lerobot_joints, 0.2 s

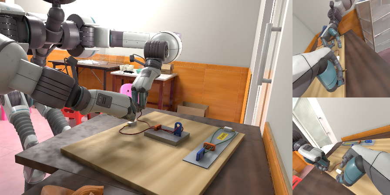R joints 135 53 -117 100 164 -29 -18, 733 -80 844, -40 72 -57, 87 49 1, 15, tips 22 33 153, 23 83 155, 9 55 93. L joints 127 48 -95 114 86 -49 4, 692 44 817, -1 0 -100, -46 89 1, 0, tips 24 -48 133, 28 -66 135, 9 -56 79. Torso joints 270. Base. Camera 1256 -577 1078, -63 74 -24, 75 66 6
{"right_j1.pos": 135.4, "right_j2.pos": 53.3, "right_j3.pos": -117.3, "right_j4.pos": 100.4, "right_j5.pos": 163.7, "right_j6.pos": -29.0, "right_j7.pos": -17.9, "right_grip.pos": 13, "right_thumb_x.pos": 21.6, "right_thumb_y.pos": 32.9, "right_thumb_z.pos": 153.3, "right_index_x.pos": 22.9, "right_index_y.pos": 83.0, "right_index_z.pos": 155.0, "right_middle_x.pos": 8.6, "right_middle_y.pos": 54.5, "right_middle_z.pos": 92.9, "left_j1.pos": 126.8, "left_j2.pos": 48.0, "left_j3.pos": -95.0, "left_j4.pos": 113.8, "left_j5.pos": 86.2, "left_j6.pos": -49.0, "left_j7.pos": 4.3, "left_grip.pos": 0, "left_thumb_x.pos": 24.1, "left_thumb_y.pos": -48.2, "left_thumb_z.pos": 133.1, "left_index_x.pos": 27.6, "left_index_y.pos": -66.2, "left_index_z.pos": 135.3, "left_middle_x.pos": 8.8, "left_middle_y.pos": -56.0, "left_middle_z.pos": 78.6, "t1.pos": 270.3, "forward.pos": 0.0, "left.pos": 0.0, "turn_left.pos": 0.0}

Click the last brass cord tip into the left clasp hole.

{"right_j1.pos": 135.4, "right_j2.pos": 53.3, "right_j3.pos": -117.3, "right_j4.pos": 100.4, "right_j5.pos": 163.7, "right_j6.pos": -29.0, "right_j7.pos": -17.8, "right_grip.pos": 13, "right_thumb_x.pos": 21.4, "right_thumb_y.pos": 32.9, "right_thumb_z.pos": 153.3, "right_index_x.pos": 23.1, "right_index_y.pos": 83.3, "right_index_z.pos": 154.7, "right_middle_x.pos": 8.6, "right_middle_y.pos": 55.0, "right_middle_z.pos": 92.7, "left_j1.pos": 127.4, "left_j2.pos": 48.1, "left_j3.pos": -95.8, "left_j4.pos": 116.8, "left_j5.pos": 73.6, "left_j6.pos": -50.8, "left_j7.pos": 25.2, "left_grip.pos": 0, "left_thumb_x.pos": 25.3, "left_thumb_y.pos": -52.4, "left_thumb_z.pos": 130.8, "left_index_x.pos": 28.3, "left_index_y.pos": -60.6, "left_index_z.pos": 132.2, "left_middle_x.pos": 8.8, "left_middle_y.pos": -56.2, "left_middle_z.pos": 78.6, "t1.pos": 270.1, "forward.pos": -0.1, "left.pos": 0.1, "turn_left.pos": 0.0}
